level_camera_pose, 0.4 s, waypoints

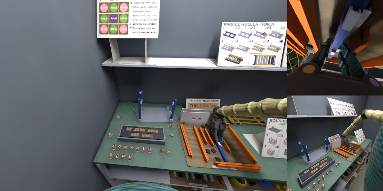R 615 760 437, -8 79 -61, 99 0 -14, 31. Base. Camera 805, 0 58 81, 100 0 0
R654690359492579439599500486031 B500500500

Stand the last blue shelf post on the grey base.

R654691359492579439599500486031
